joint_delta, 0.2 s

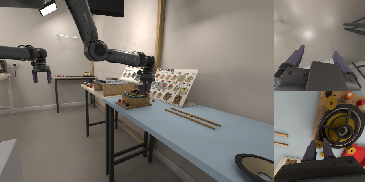R joints 10 11 49 76 -1 -92 -19, 352 -609 900, 0 1 -100, 51 86 1, 24. L joints 0 1 -11 99 3 -99 7, 428 181 927, 0 0 -100, 0 -100 0, 94. Torso joints 607. Camera -510 -545 1055, 98 0 -18, 1 -100 4

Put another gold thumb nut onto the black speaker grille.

R506501478493626506659476 L500499499500500500500500
